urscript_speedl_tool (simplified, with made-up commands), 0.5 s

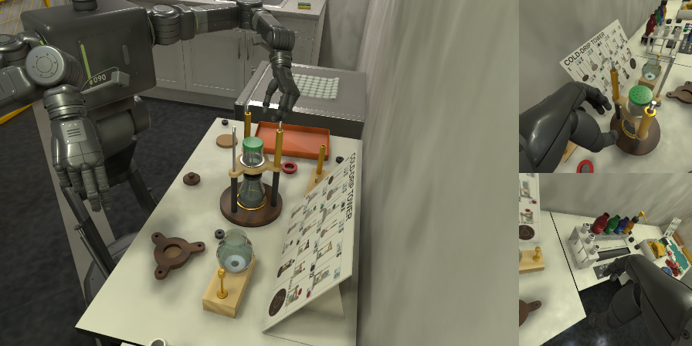R -279 461 534, 0 100 0, 45 0 -89, 69, tips 16 5 124, 21 90 125, 4 89 125, -10 40 66, -21 39 60. L 56 528 974, -37 89 -28, -59 0 80, 36, tips 15 -22 124, 24 -72 125, 6 -72 125, -10 -40 66, -21 -39 60. Base. Camera 803, 3 61 79, 100 -4 0

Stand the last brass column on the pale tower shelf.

right: speedl(in_tool([0.001, 0.000, 0.000, 0.00, 0.00, 0.00]), a=5)
right: rq_move(71)
right: set_thumb([0.000, 0.000, 0.000])
right: set_index([0.000, 0.000, 0.000])
right: set_middle([0.000, 0.000, 0.000])
right: set_ring([0.000, 0.000, 0.000])
right: set_little([0.000, 0.000, 0.000])
left: speedl(in_tool([-0.214, -0.057, 0.012, 0.00, 0.01, -0.02]), a=5)
left: rq_move(161)
left: set_thumb([0.000, 0.000, 0.000])
left: set_index([0.000, 0.000, 0.000])
left: set_middle([0.000, 0.000, 0.000])
left: set_ring([0.000, 0.000, 0.000])
left: set_little([0.000, 0.000, 0.000])
set_base([0.000, 0.000, 0.000])
